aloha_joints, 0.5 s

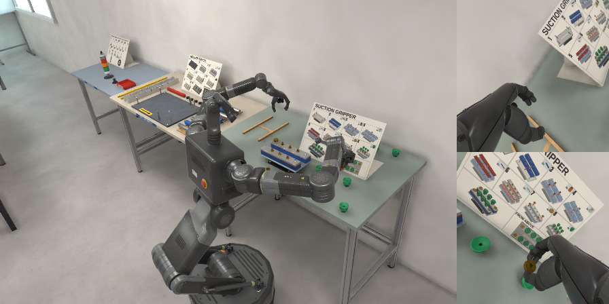R joints 107 59 -97 98 79 -58 29, 569 -280 948, 0 0 -100, 97 25 0, 21, tips 15 27 124, 23 63 125, 7 64 125, -10 42 57, -21 40 52. L joints 108 48 -84 80 87 -70 14, 618 263 1043, 0 0 -100, -94 33 0, 53, tips 15 -13 124, 23 -81 125, 7 -81 125, -10 -40 66, -21 -39 59. Torso joints 228. Base. Camera -577 -1288 2066, 39 74 -55, 85 -52 -11
[1.882, 0.842, -1.465, 1.398, 1.514, -1.220, 0.243, 0.56, 0.015, -0.013, 0.124, 0.023, -0.081, 0.125, 0.007, -0.081, 0.125, -0.010, -0.040, 0.066, -0.021, -0.039, 0.059, 1.864, 1.032, -1.699, 1.717, 1.371, -1.012, 0.506, 0.22, 0.015, 0.027, 0.124, 0.023, 0.063, 0.125, 0.007, 0.064, 0.125, -0.010, 0.042, 0.057, -0.021, 0.040, 0.052, 0.228, 0.000, 0.000, 0.000]

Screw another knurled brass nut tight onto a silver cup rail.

[1.888, 0.843, -1.463, 1.399, 1.515, -1.224, 0.244, 0.55, 0.015, -0.013, 0.124, 0.023, -0.081, 0.125, 0.007, -0.081, 0.125, -0.010, -0.040, 0.066, -0.021, -0.039, 0.059, 1.940, 0.840, -1.697, 1.875, 1.307, -1.110, 0.808, 0.07, 0.015, 0.036, 0.122, 0.023, 0.059, 0.124, 0.006, 0.058, 0.123, -0.010, 0.042, 0.057, -0.021, 0.041, 0.051, 0.226, 0.000, 0.000, 0.000]
